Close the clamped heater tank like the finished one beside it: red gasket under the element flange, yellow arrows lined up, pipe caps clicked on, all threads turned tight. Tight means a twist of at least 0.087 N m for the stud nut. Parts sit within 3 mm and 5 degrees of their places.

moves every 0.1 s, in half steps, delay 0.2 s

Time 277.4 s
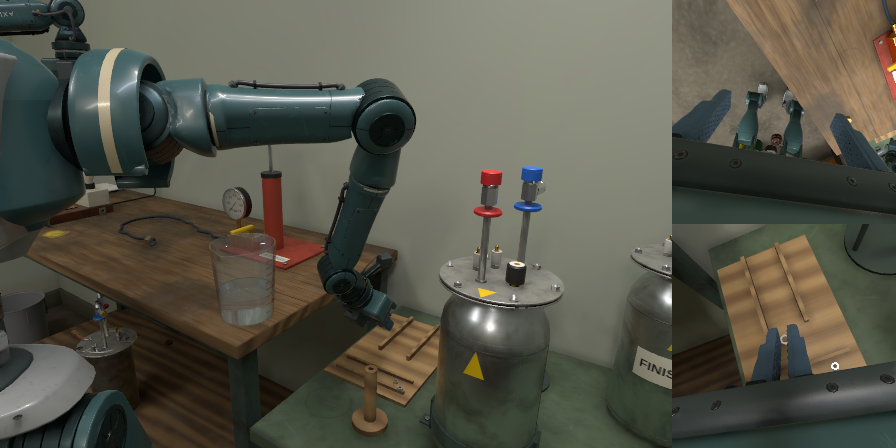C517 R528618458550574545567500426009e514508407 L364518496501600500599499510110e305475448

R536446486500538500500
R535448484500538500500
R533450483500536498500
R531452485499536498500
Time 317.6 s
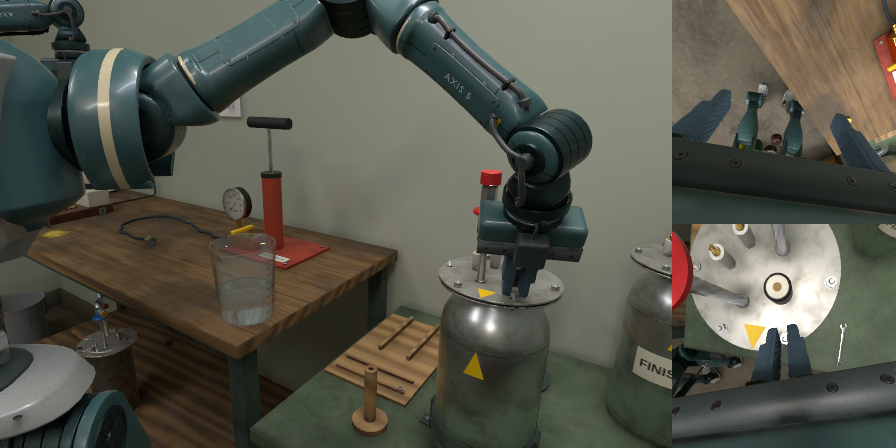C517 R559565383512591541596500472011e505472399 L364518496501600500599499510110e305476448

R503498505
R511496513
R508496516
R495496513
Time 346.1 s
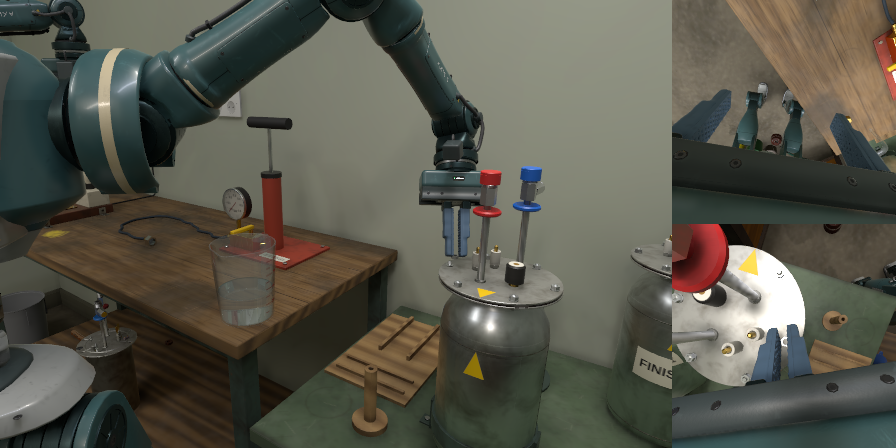C517 R546562411496590458401500510009e502469395 L364518496501600500599499510110e305475448

R494504500
R487506501
R489510501
R496514501
R500512500
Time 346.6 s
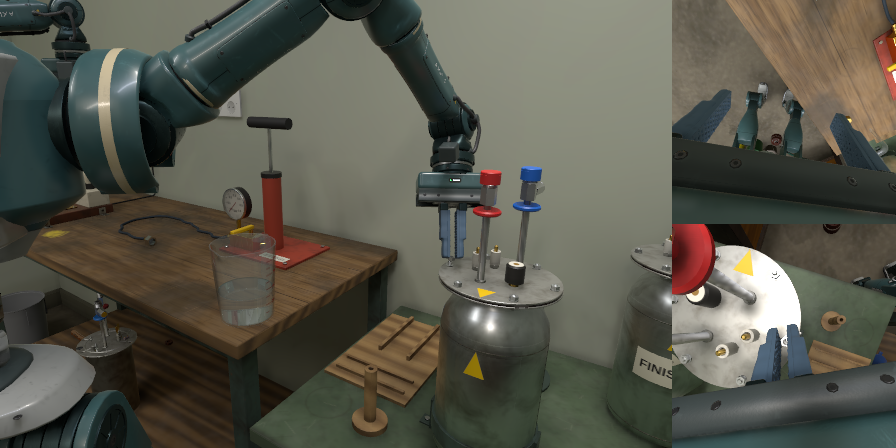C517 R544563411496590458401500510009e502468395 L364518496501600500599499510110e305475448

hold
hold
R498496500
R498486500
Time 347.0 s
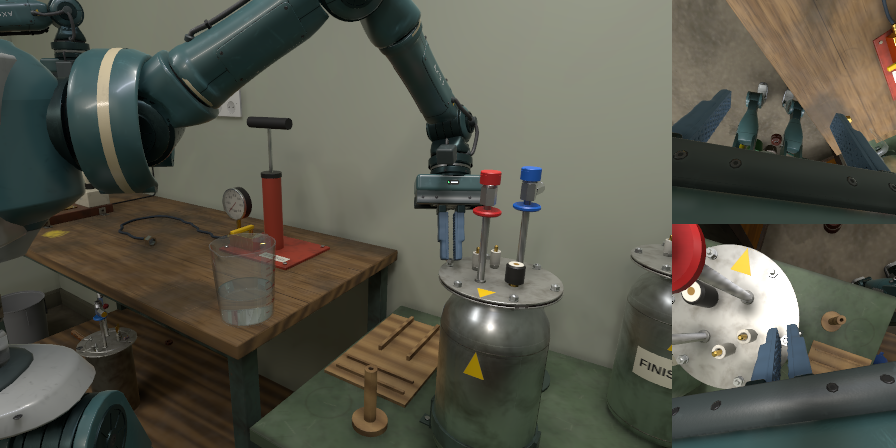C517 R544564411496590457401501510009e503469395 L364518496501600500599499510110e305475448

R498482500
hold
hold
hold
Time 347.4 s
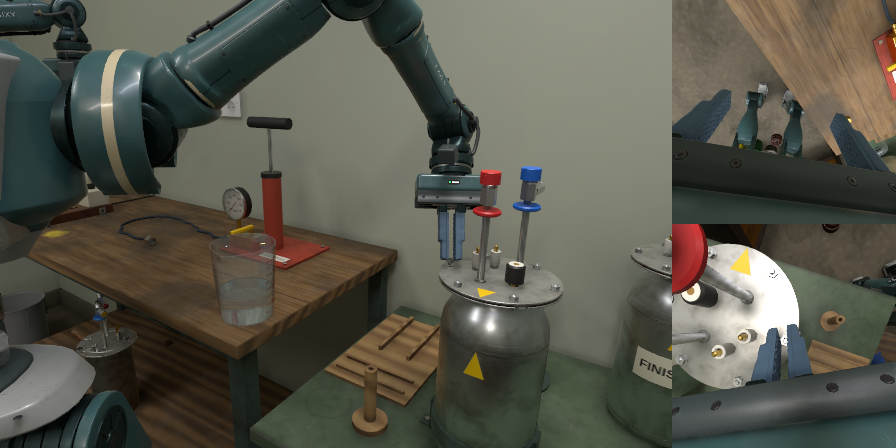C517 R544563411495591458401500510009e502468394 L364518496501600500599499510110e305476448

hold
hold
R500502500
hold
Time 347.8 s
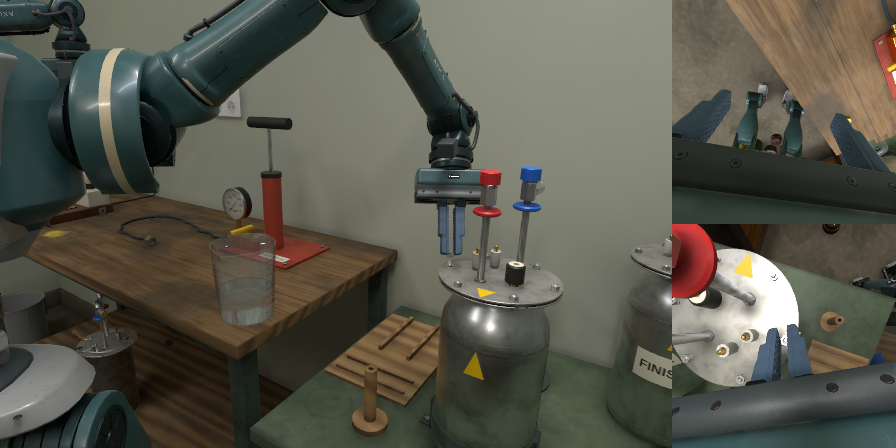C517 R544562411496590458401500510009e502467394 L364518496501600500599499510110e305475448

R501502502
hold
R500500500
hold
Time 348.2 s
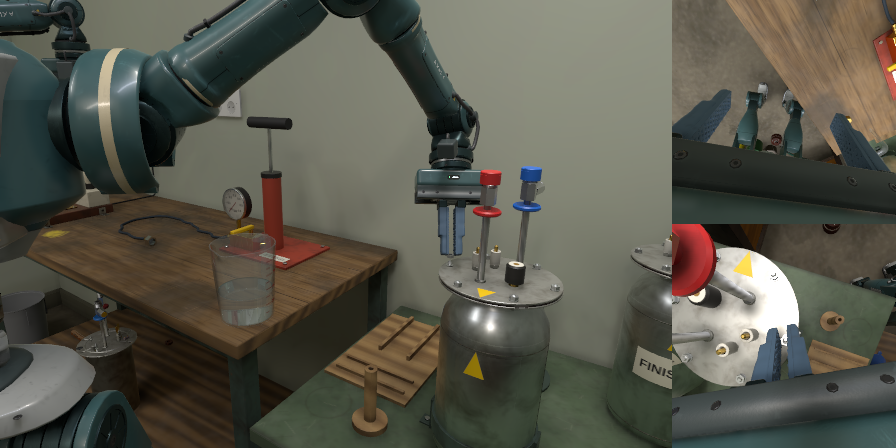C517 R544562411496590458401500510009e502468394 L364518496501600500599499510110e305475448

R500504500
R500508500
R500512500
R498514500
R500512500
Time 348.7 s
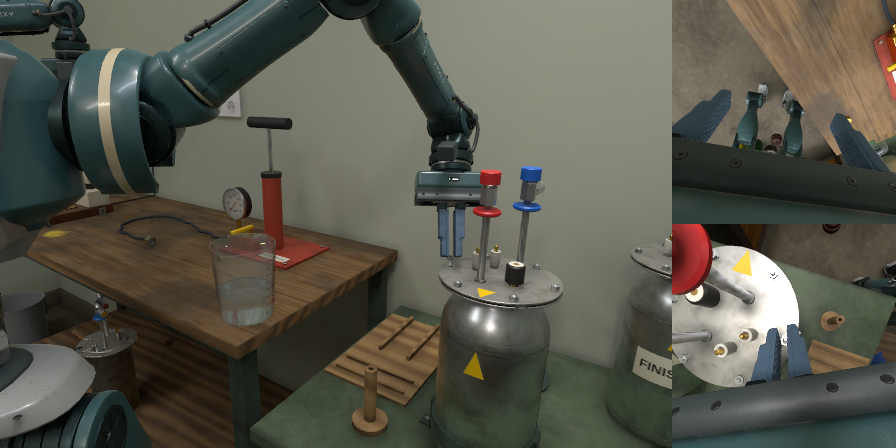C517 R544563411496590458401500510009e502468394 L364518496501600500599499510110e305475448

hold
R500510500
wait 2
R498510500500500500510
R498510500502500500505
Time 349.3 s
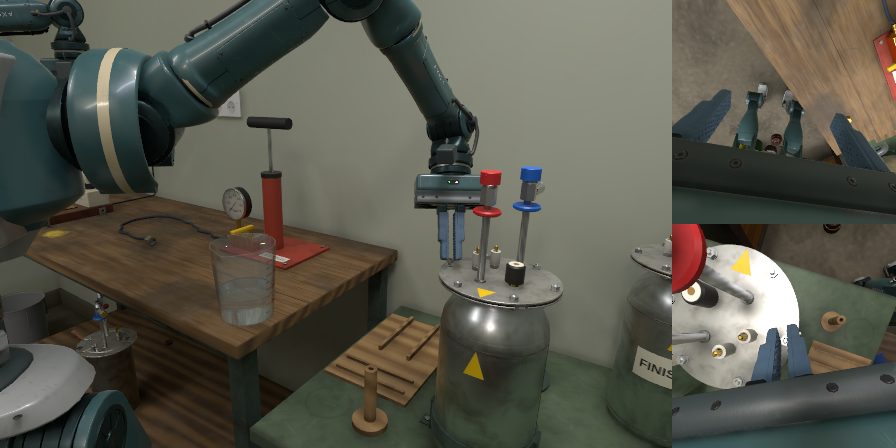C517 R544564411496590457401501510009e503469395 L364518496501600500599499510110e305475448

hold
R502500500500500500500
R497496495
R491496487502500500500
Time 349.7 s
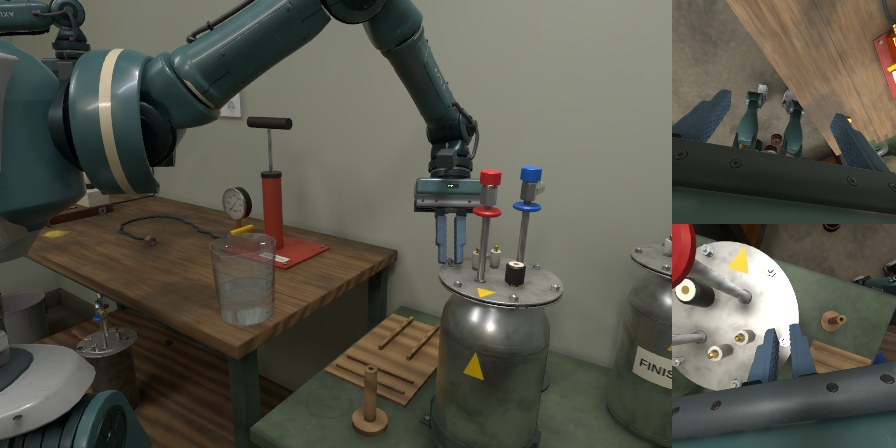C517 R544565411496591458401500510014e503469394 L364518496501600500599499510110e305476448

R496496484
R507498489
R515498508
R512500534e509514523
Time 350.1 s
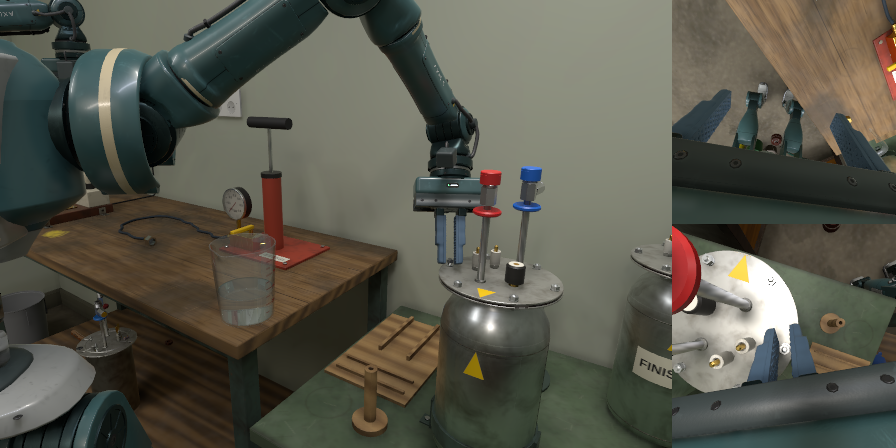C517 R543565408496591458401500510014e502468393 L364518496501600500599499510110e305475448

R502502542
R494504532
R486504499
R486502464
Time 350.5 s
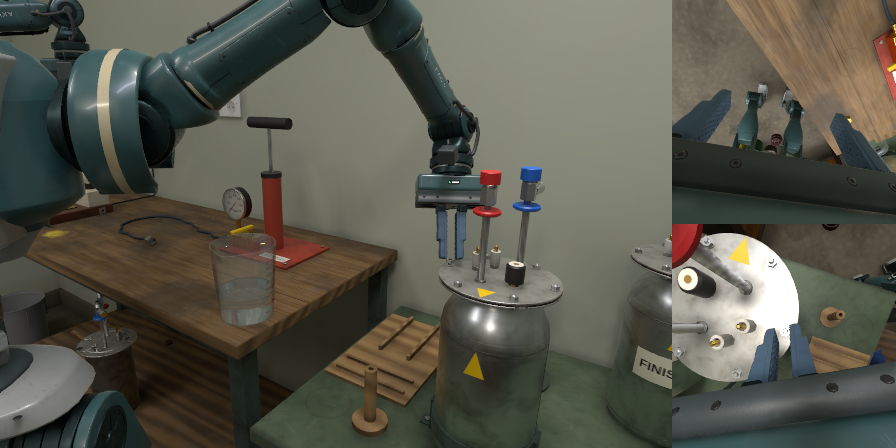C517 R545565415495591458401500510014e503470396 L364518496501600500599499510110e305476448

R494502457
R505510470
R514506503
R514500536
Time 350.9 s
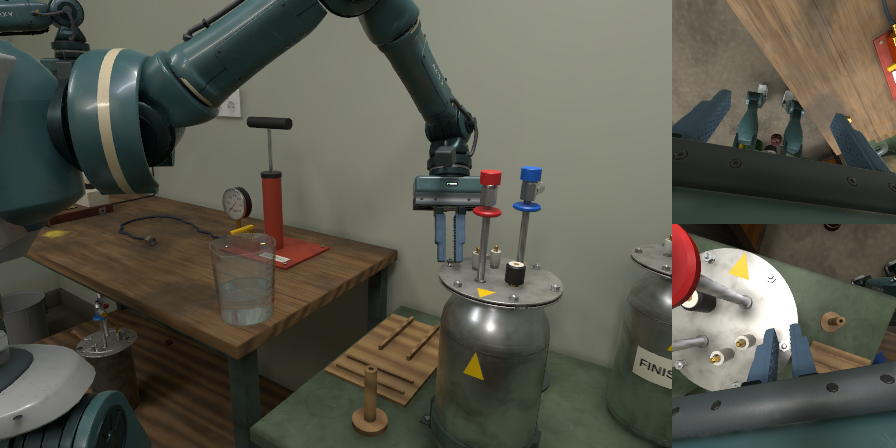C517 R543565409496591459401500510014e502468394 L364518496501600500599499510110e305476448

R503500546
R494502532
R486504497
R487500462
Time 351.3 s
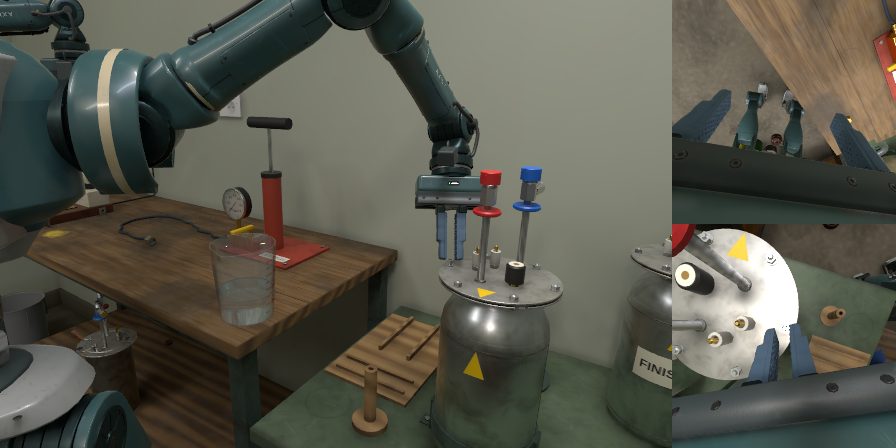C517 R545565415495591459401500510014e504471396 L364518496501600500599499510110e305476448

R493502453e491484487
R505504470
R512502503
R513500538
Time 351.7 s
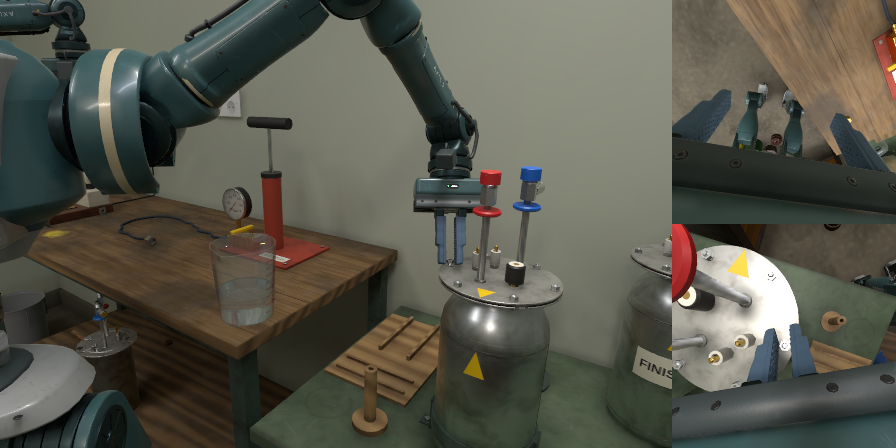C517 R544565409496591459401500510014e502468394 L364518496501600500599499510110e305475448

R505500547
R495500530
R487500495
R487498460
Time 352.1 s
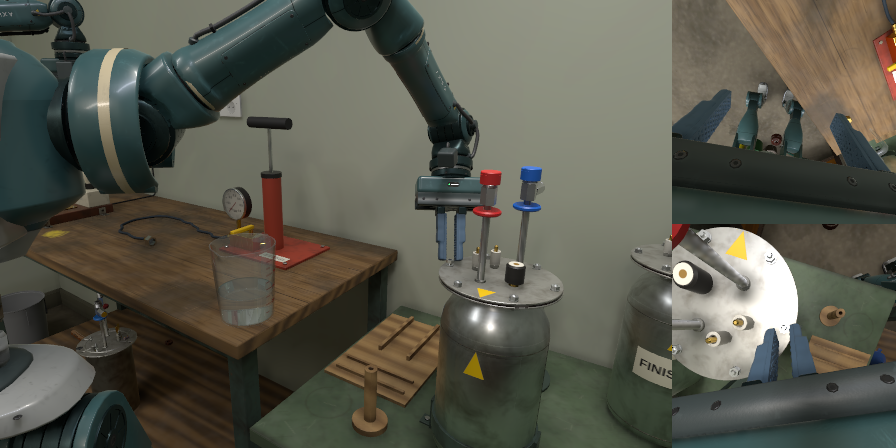C517 R545566415495591458401500510014e504471396 L364518496501600500599499510110e305475448

R495500455
R505500472500502502500
R511500505
R513502538
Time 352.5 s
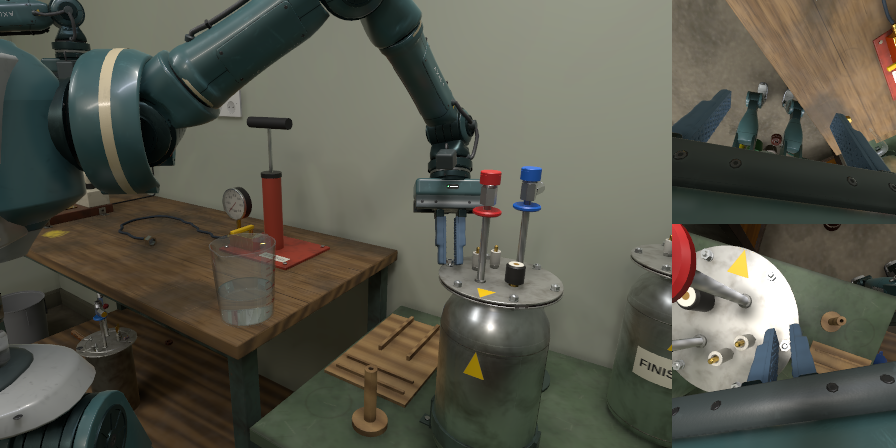C517 R544566409496591459401500510014e502468393 L364518496501600500599499510110e305475448

R505502545
R495500528e498500516
R487500495
R487498462
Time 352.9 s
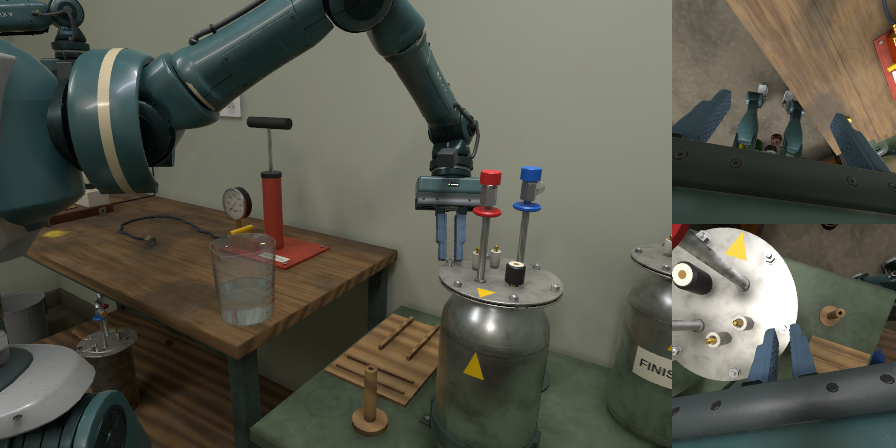C517 R545566415495591458401499511014e504471395 L364518496501600500599499510110e305475448

R495498455
R505502470
R513502505
R513500538
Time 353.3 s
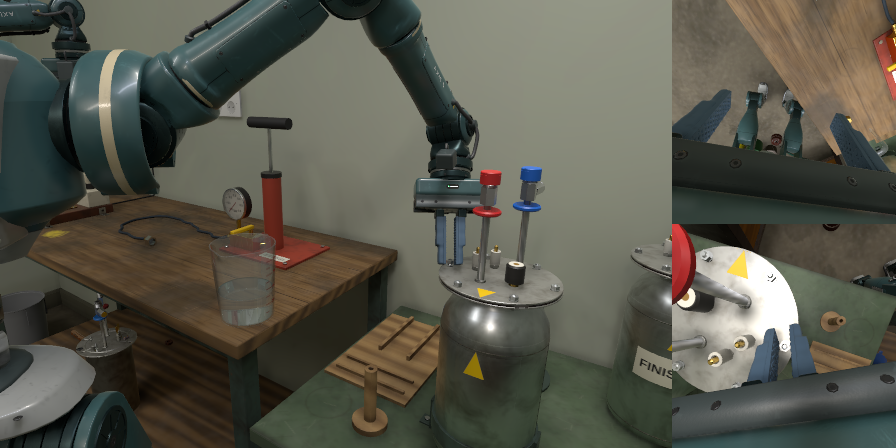C517 R544565409496591459401500511014e502468394 L364518496501600500599499510110e305476448

R505500547
R495500528
R485500494
R487500462
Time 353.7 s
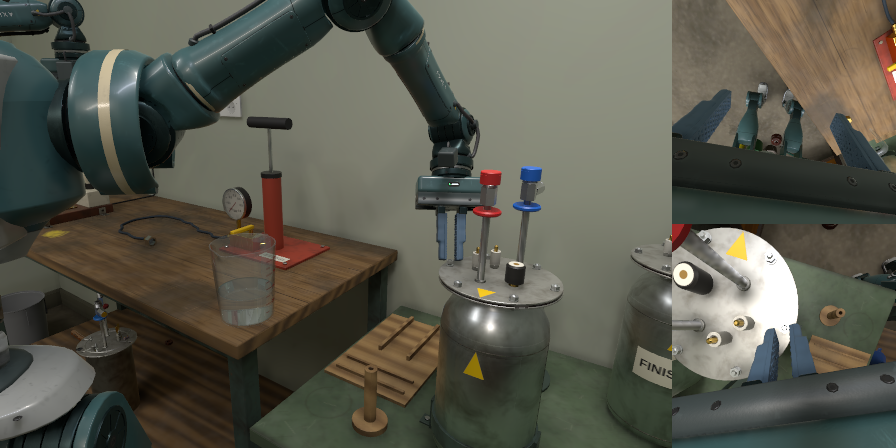C517 R545565415495591458401499511014e504471396 L364518496501600500599499510110e305476448

R495502455
R505506472
R511502505
R511500538e511516523
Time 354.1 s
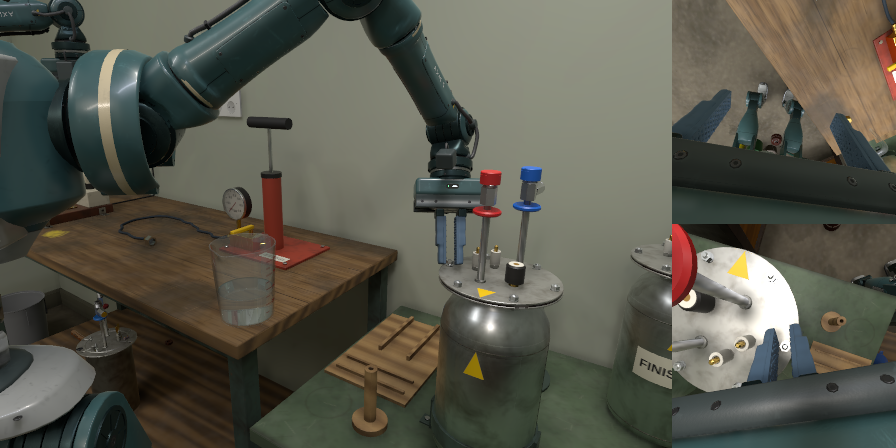C517 R544565409496591459401500511014e502469393 L364518496501600500599499510110e305476448

R503502546
R495502528
R485500492
R487498462
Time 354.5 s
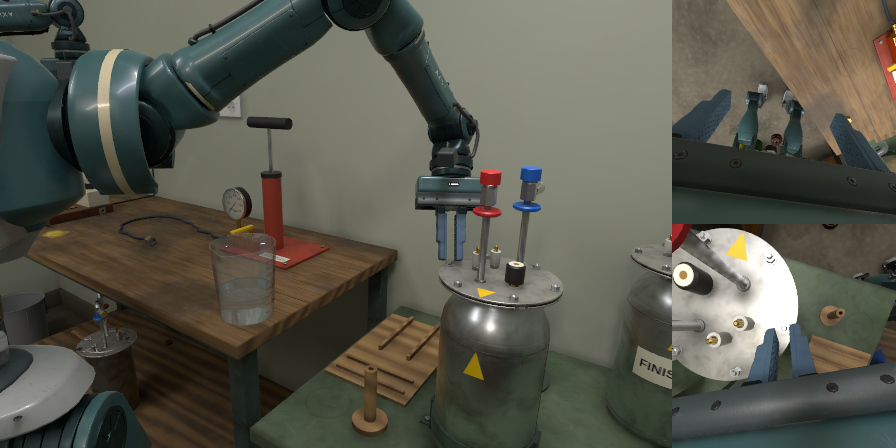C517 R545566415495591458401500511014e504471396 L364518496501600500599499510110e305476448

R494500457
R504500474
R513500505
R514500536
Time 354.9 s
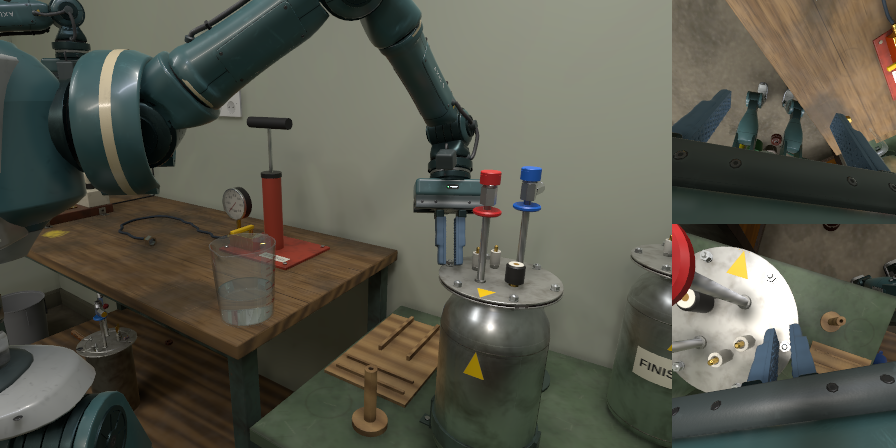C517 R543566409496591459401500511014e502468393 L364518496501600500599499510110e305476448

R504502542
R495500528
R485500494
R486498464
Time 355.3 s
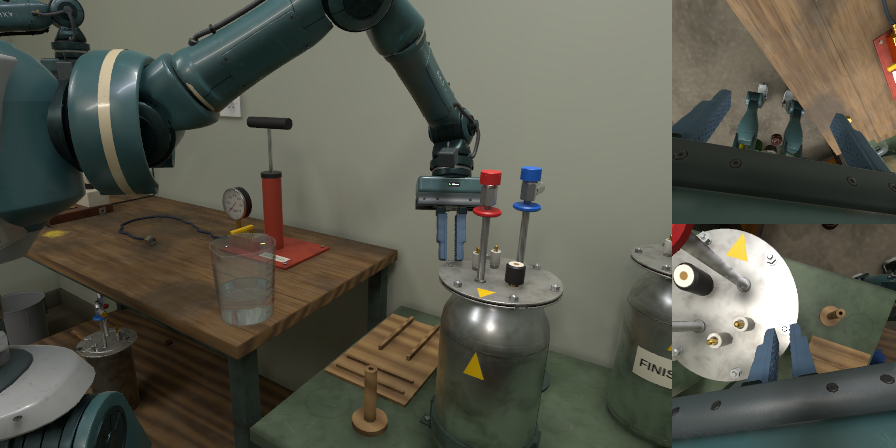C517 R545566415495591458401499511014e504471395 L364518496501600500599499510110e305476448

R490502456e489482487
R491506469
hold
hold
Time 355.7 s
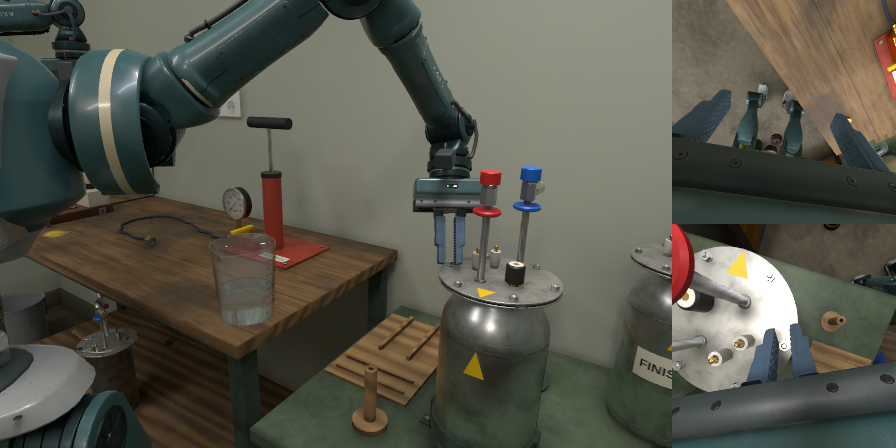C517 R543565409496591459401500511014e502468393 L364518496501600500599499510110e305476448

hold
R500500500
hold
R500498502
R500498500
hold
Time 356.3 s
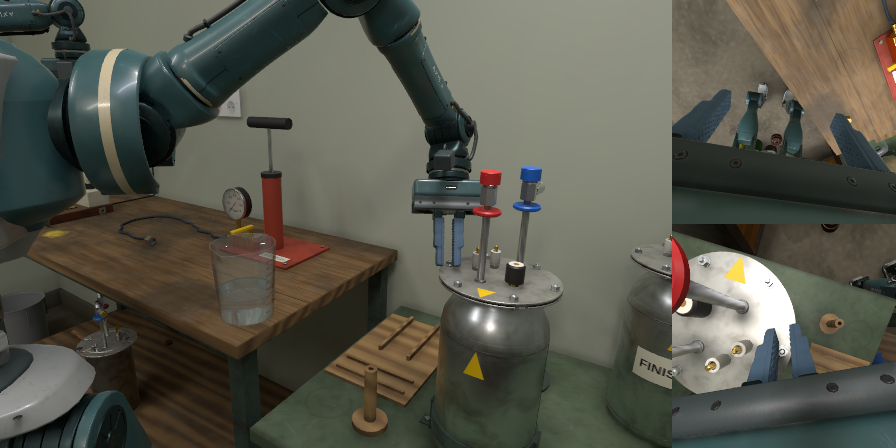C517 R542566409495591459401500511014e502468393 L364518496501600500599499510110e305476448

hold
hold
R508500500
R518500502
R517500523
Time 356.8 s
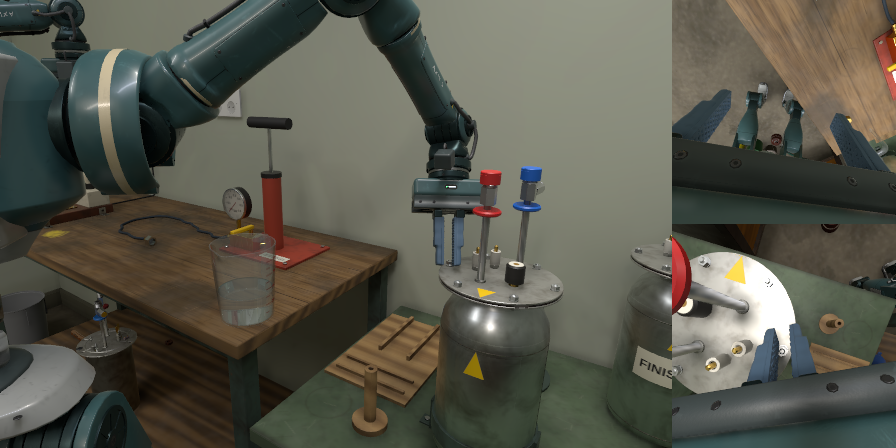C517 R543565409495591459401500511014e502468393 L364518496501600500599499510110e305476448

R508500543
R499500539
R487502511
R483500477
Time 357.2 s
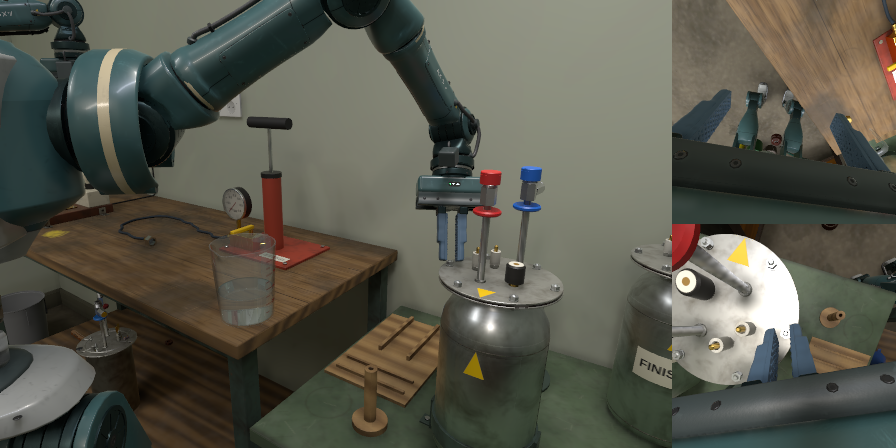C517 R545565414495591459401500511014e504471395 L364518496501600500599499510110e305476448

R492498457
R501502461
R509508480
R514502518
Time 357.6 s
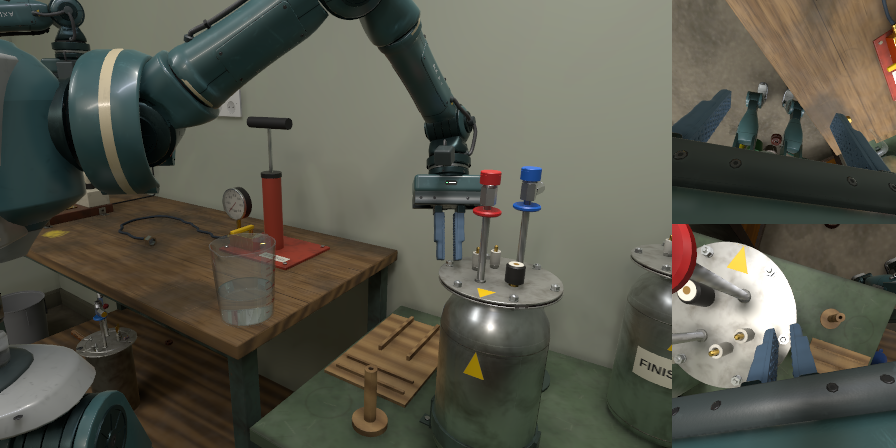C517 R543564410496591459401501511014e502468393 L364518496501600500599499510110e305476448

R508500543e510516525
R498500541
R489500512
R485500478
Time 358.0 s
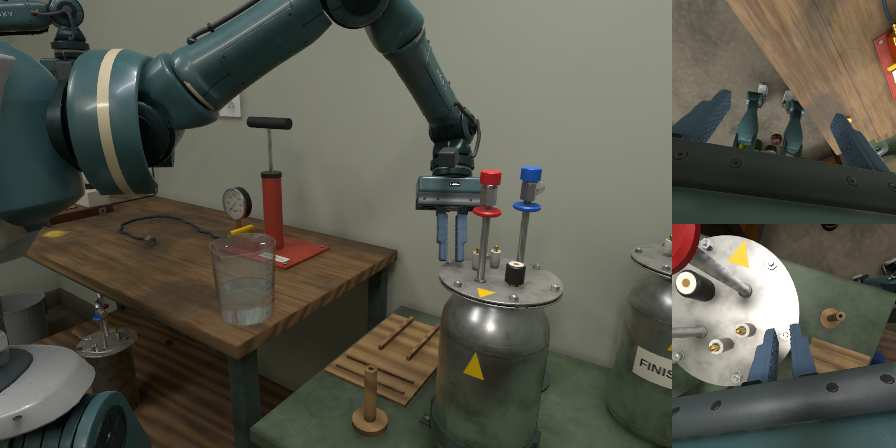C517 R545565414495591458401500511014e504471395 L364518496501600500599499510110e305476448

R490498458
R499502461
R508506485
R516502520
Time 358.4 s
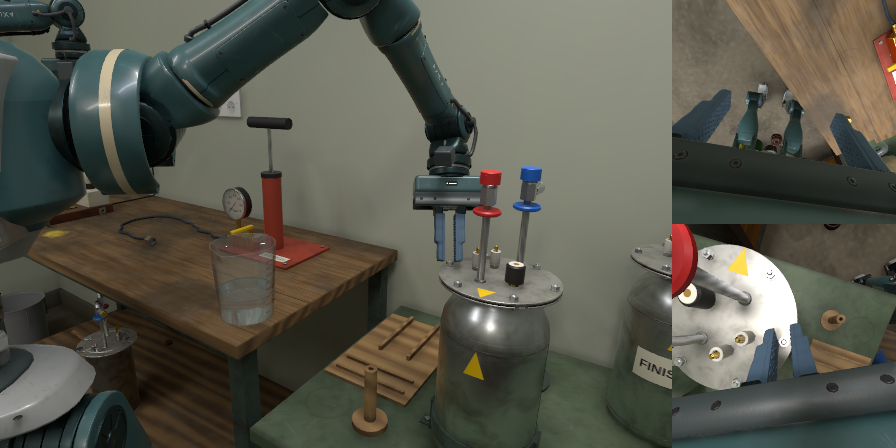C517 R543565409496591459401501511014e502468394 L364518496501600500599499510110e305476448

R508502541
R497500536
R489500512
R485500478
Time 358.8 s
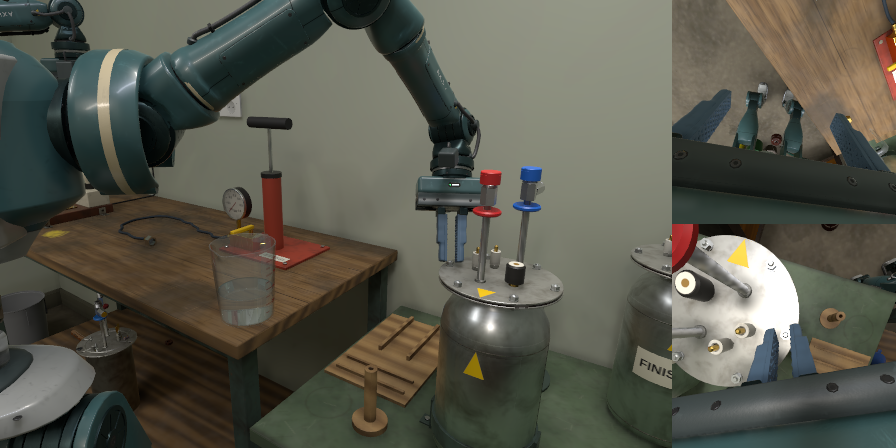C517 R545565414495591458401500511014e504471395 L364518496501600500599499510110e305476448

R492498459
R501502461
R509508482
R516508512e510514519
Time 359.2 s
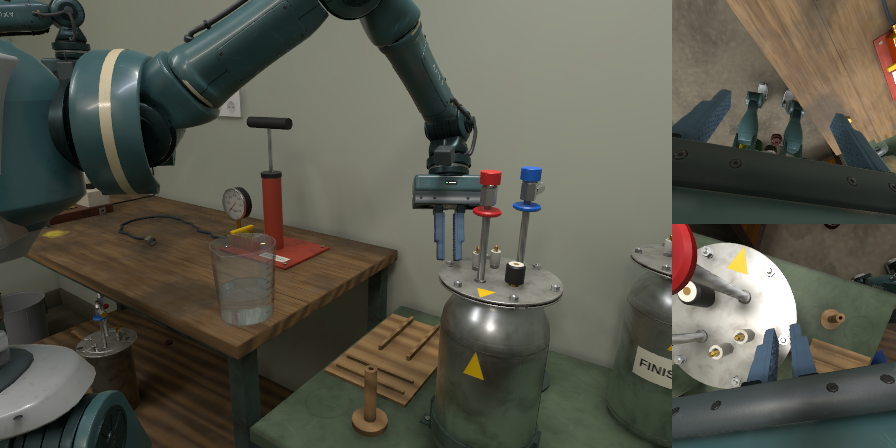C517 R543564410496591459401501511014e502468393 L364518496501600500599499510110e305476448

R509502539
R497500536
R489500512
R484500480
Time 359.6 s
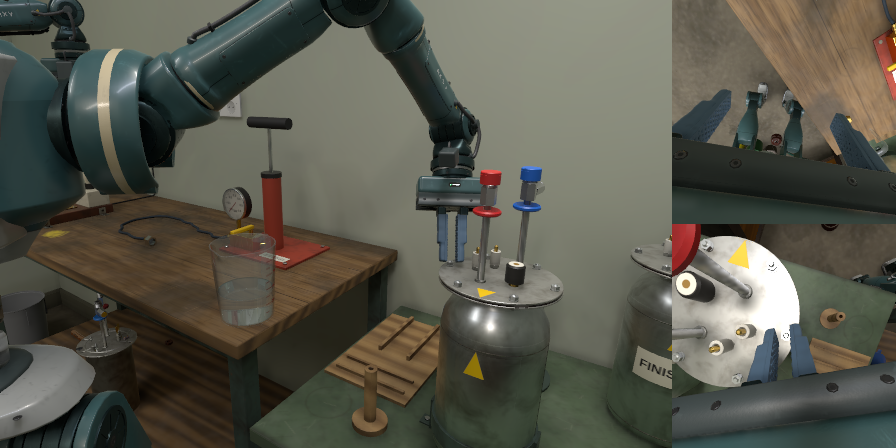C517 R545565414495591459401500511014e503470395 L364518496501600500599499510110e305476448

R492498459
R501502461
R509506480
R516502520
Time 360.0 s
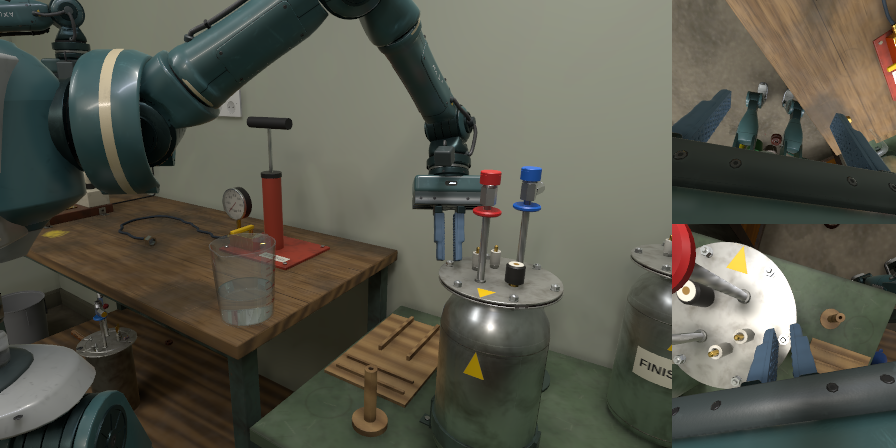C517 R543565409496591458401501511014e502468394 L364518496501600500599499510110e305476448

R508500543
R497500538
R487500511
R485500478
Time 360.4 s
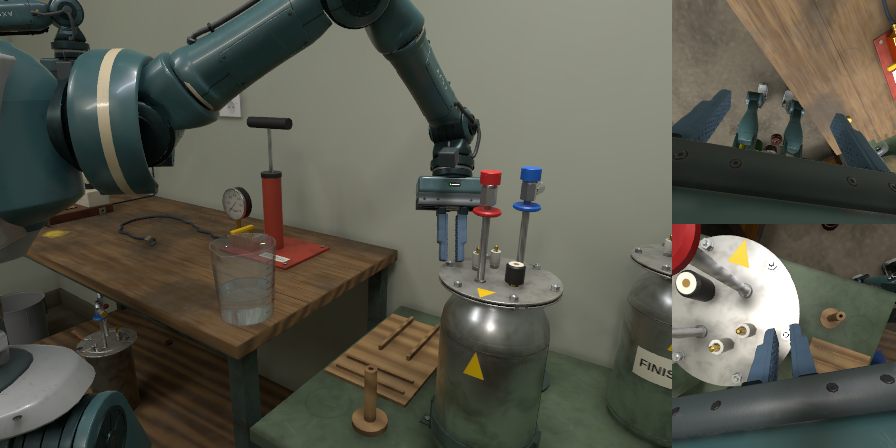C517 R545565414495591459401500511014e504471395 L364518496501600500599499510110e305476448

R492498459
R501502461
R509506480
R516508512
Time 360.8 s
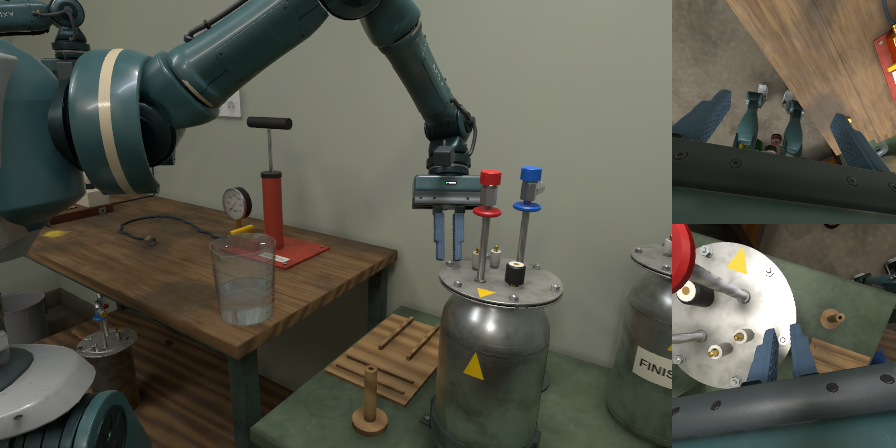C517 R543564410496591459401501511014e502468393 L364518496501600500599499510110e305476448

R509504539e510516525
R497500536
R488500514
R484500480
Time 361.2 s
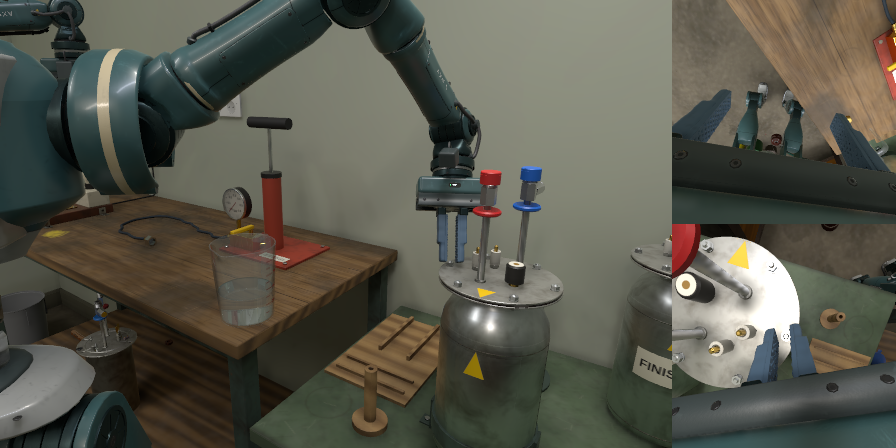C517 R545565413495591458401500511014e504471395 L364518496501600500599499510110e305476448

R492498459
R501502461
R509506482
R516504518
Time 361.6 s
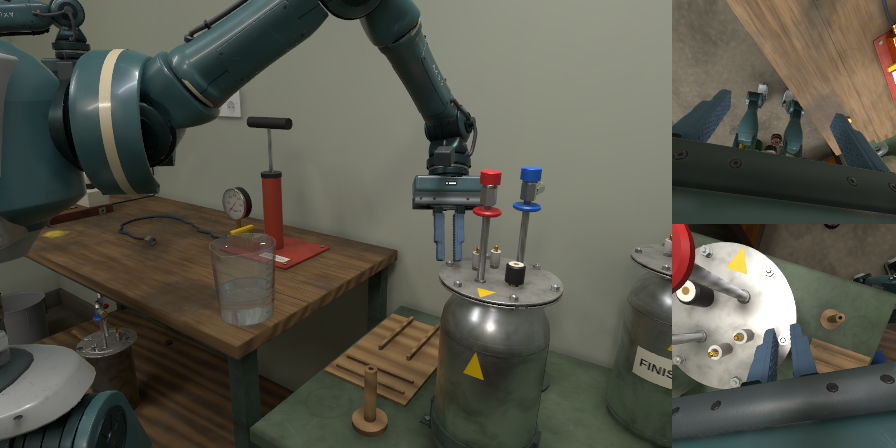C517 R543564410496591459401501511014e502468393 L364518496501600500599499510110e305476448

R508500541
R497500538
R488500516
R486500480
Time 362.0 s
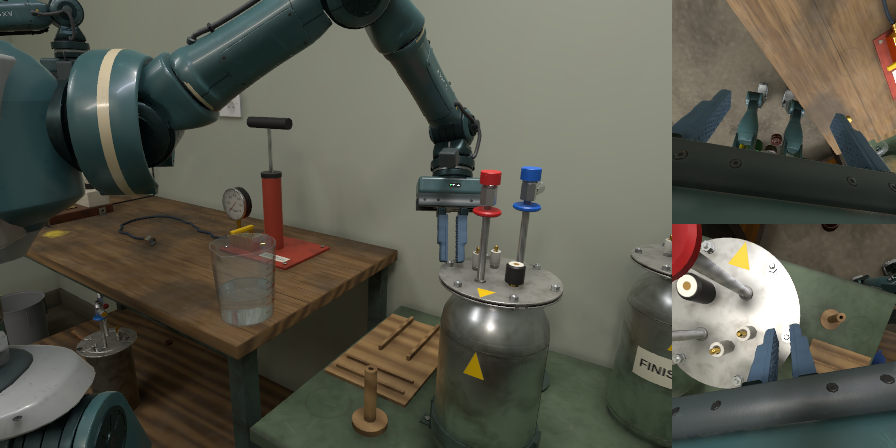C517 R545565413495591458401500511014e504471394 L364518495501600500599499510110e305476448

R492498459
R503500462
R511506474
R508506500498500501503
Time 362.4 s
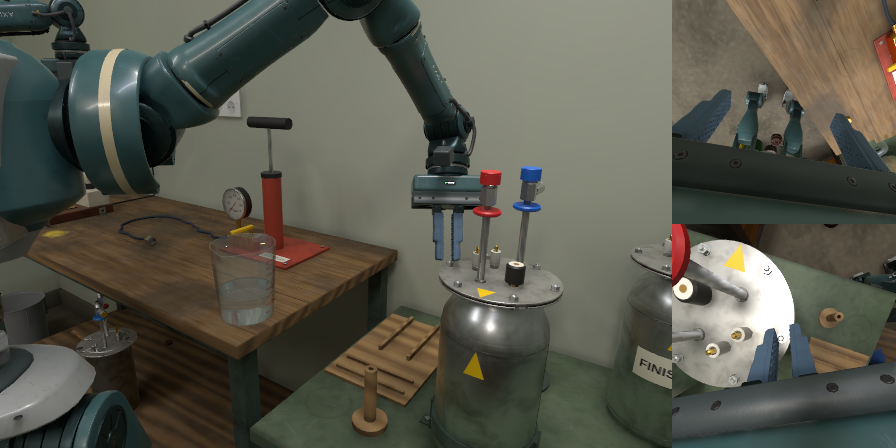C517 R543564411496591460401501510014e502468393 L364518496501600500599499510110e305476448

R499502520e504504516
R496500517e500500515
hold
hold
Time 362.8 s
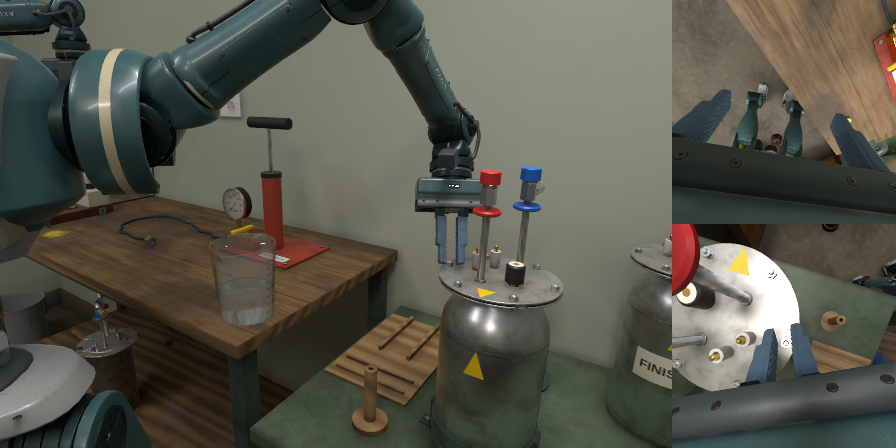C517 R544565411495591458401500511016e503469393 L364518496501600500599499510110e305475448

hold
hold
hold
R502502500500508500500
R503504503500516500500
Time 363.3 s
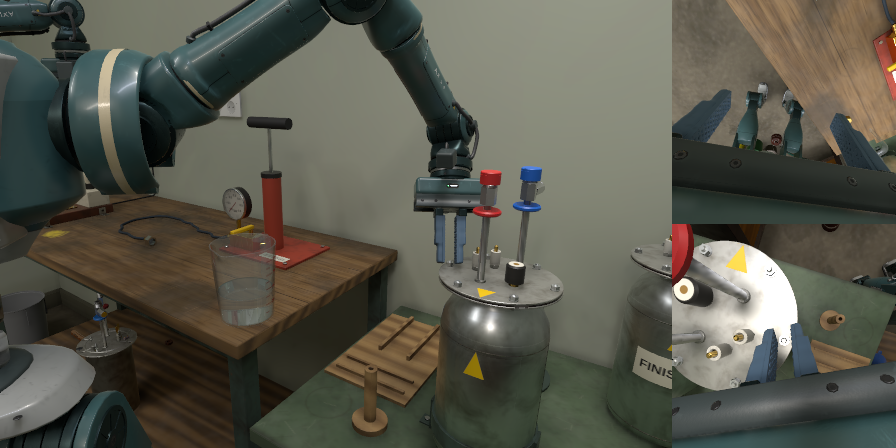C517 R544565411495591458401500511016e503469394 L364518496501600500599499510110e305476448

R503504503498516500500
R501504502499514498500
hold
R500502500500504500500
